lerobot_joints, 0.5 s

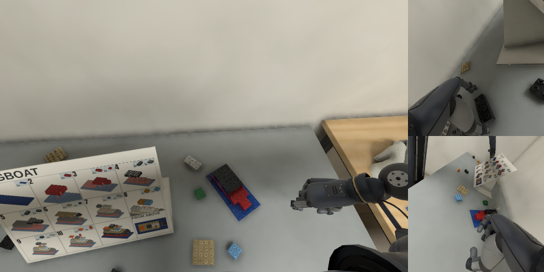R joints 36 104 -81 132 116 -27 -78, 245 -320 113, 1 0 -100, 27 96 0, 22, tips 17 21 106, 17 72 107, 6 43 74, -10 40 66, -21 39 59. L joints 40 75 -76 42 156 -58 -103, 411 645 34, 2 -2 -100, -79 61 -3, 81, tips 15 1 124, 24 -95 127, 6 -95 125, -10 -40 66, -21 -39 60. Torso joints 722. Base. Camera 124 -10 666, 60 -8 -79, -13 -99 0
{"right_j1.pos": 35.5, "right_j2.pos": 104.4, "right_j3.pos": -81.3, "right_j4.pos": 131.8, "right_j5.pos": 116.2, "right_j6.pos": -27.4, "right_j7.pos": -77.9, "right_grip.pos": 23, "right_thumb_x.pos": 16.8, "right_thumb_y.pos": 20.5, "right_thumb_z.pos": 105.8, "right_index_x.pos": 17.0, "right_index_y.pos": 72.2, "right_index_z.pos": 107.3, "right_middle_x.pos": 6.3, "right_middle_y.pos": 43.3, "right_middle_z.pos": 74.1, "right_ring_x.pos": -9.8, "right_ring_y.pos": 40.2, "right_ring_z.pos": 66.1, "right_little_x.pos": -21.4, "right_little_y.pos": 39.2, "right_little_z.pos": 59.5, "left_j1.pos": 39.9, "left_j2.pos": 74.6, "left_j3.pos": -76.4, "left_j4.pos": 41.7, "left_j5.pos": 156.0, "left_j6.pos": -58.3, "left_j7.pos": -102.9, "left_grip.pos": 84, "left_thumb_x.pos": 15.0, "left_thumb_y.pos": 0.8, "left_thumb_z.pos": 124.4, "left_index_x.pos": 23.6, "left_index_y.pos": -95.1, "left_index_z.pos": 127.4, "left_middle_x.pos": 6.2, "left_middle_y.pos": -94.7, "left_middle_z.pos": 125.2, "left_ring_x.pos": -9.9, "left_ring_y.pos": -40.0, "left_ring_z.pos": 66.1, "left_little_x.pos": -21.3, "left_little_y.pos": -39.0, "left_little_z.pos": 59.8, "t1.pos": 722.5, "forward.pos": 0.0, "left.pos": 0.0, "turn_left.pos": 0.0}

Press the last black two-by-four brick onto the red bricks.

{"right_j1.pos": 35.5, "right_j2.pos": 104.3, "right_j3.pos": -81.3, "right_j4.pos": 131.8, "right_j5.pos": 116.1, "right_j6.pos": -27.5, "right_j7.pos": -77.8, "right_grip.pos": 24, "right_thumb_x.pos": 16.8, "right_thumb_y.pos": 20.5, "right_thumb_z.pos": 105.9, "right_index_x.pos": 17.0, "right_index_y.pos": 72.3, "right_index_z.pos": 107.4, "right_middle_x.pos": 6.3, "right_middle_y.pos": 43.8, "right_middle_z.pos": 73.6, "right_ring_x.pos": -10.0, "right_ring_y.pos": 39.9, "right_ring_z.pos": 65.9, "right_little_x.pos": -21.0, "right_little_y.pos": 39.2, "right_little_z.pos": 59.0, "left_j1.pos": 38.3, "left_j2.pos": 72.1, "left_j3.pos": -75.7, "left_j4.pos": 38.2, "left_j5.pos": 156.7, "left_j6.pos": -58.7, "left_j7.pos": -104.8, "left_grip.pos": 64, "left_thumb_x.pos": 15.5, "left_thumb_y.pos": -8.3, "left_thumb_z.pos": 124.9, "left_index_x.pos": 23.3, "left_index_y.pos": -93.8, "left_index_z.pos": 126.3, "left_middle_x.pos": 6.2, "left_middle_y.pos": -90.2, "left_middle_z.pos": 125.2, "left_ring_x.pos": -9.9, "left_ring_y.pos": -40.0, "left_ring_z.pos": 64.8, "left_little_x.pos": -20.9, "left_little_y.pos": -39.1, "left_little_z.pos": 58.3, "t1.pos": 722.5, "forward.pos": 0.0, "left.pos": 0.0, "turn_left.pos": 0.0}
